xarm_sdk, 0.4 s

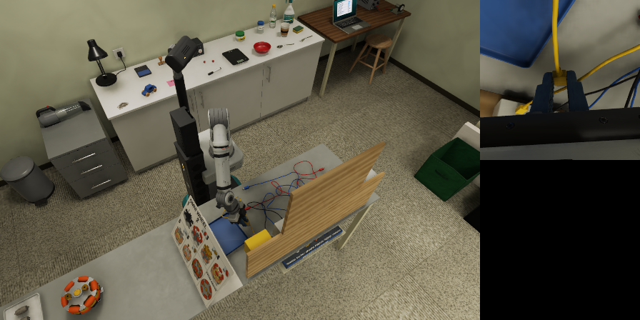R -93 -513 75, 29 -35 -89, 76 65 -1, 16. Base. Camera -477 -1093 1481, 33 53 -78, 85 -53 -1
arm.set_servo_cartesian([-92.7, -512.7, 74.6, -179.5, 26.9, 130.5])
arm.set_gripper_position(121)
base.move(0.0, 0.0, 0.0)

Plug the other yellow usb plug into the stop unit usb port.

arm.set_servo_cartesian([-133.4, -511.8, 188.0, -178.9, 31.2, 110.7])
arm.set_gripper_position(0)
